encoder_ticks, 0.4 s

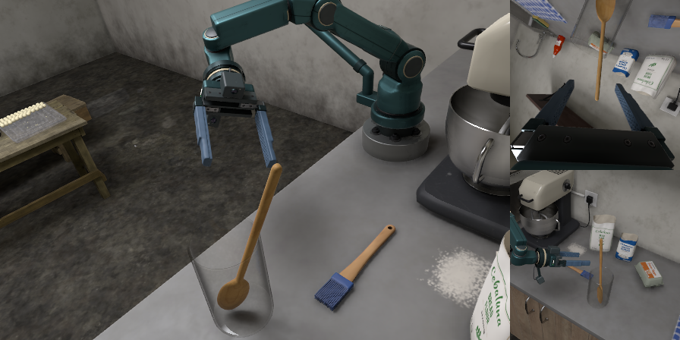R joints 19 46 50 73 78 -114, 455 60 1150, 47 83 -30, -87 36 -34, 80. Camera 664 437 1447, -42 -68 -60, -79 60 -14
2266,2574,2612,2880,2941,757,80

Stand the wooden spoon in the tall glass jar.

2271,2574,2603,2878,2949,764,80
